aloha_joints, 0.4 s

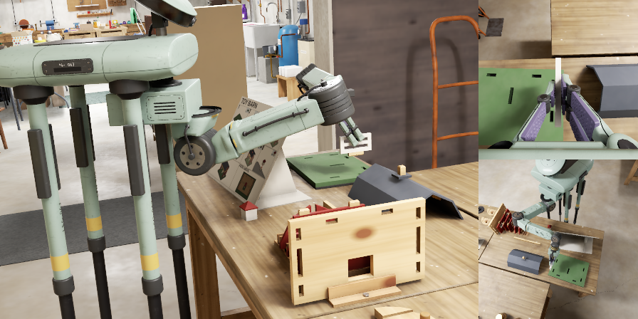R joints 10 108 -83 112 -105 87 84, 651 379 148, 54 19 -82, 34 -94 1, 8. Torso joints 605. Base. Camera 524 -1534 614, -12 96 -26, 99 11 -7
[0.176, 1.882, -1.441, 1.956, -1.839, 1.511, 1.474, 0.07, 0.605, 0.000, 0.000, 0.000]

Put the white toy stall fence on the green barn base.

[-0.107, 1.870, -1.541, 1.789, -1.885, 1.535, 1.584, 0.00, 0.605, 0.000, 0.000, 0.000]
